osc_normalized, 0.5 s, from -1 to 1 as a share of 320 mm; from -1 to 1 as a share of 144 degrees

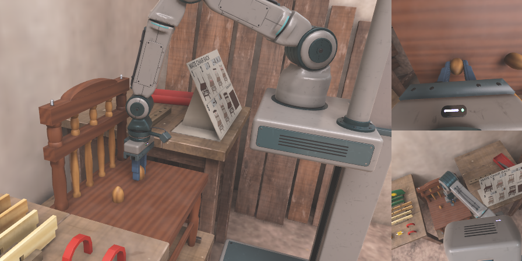R 495 182 736, 0 0 -100, 2 100 0, 30. Base. Camera 109 996 1255, 24 -90 -38, -96 -29 8

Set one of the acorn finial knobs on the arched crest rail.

[-0.008, 0.000, 0.212, 0.000, 0.000, 0.003, 1.00, 0.000, 0.000, 0.000]
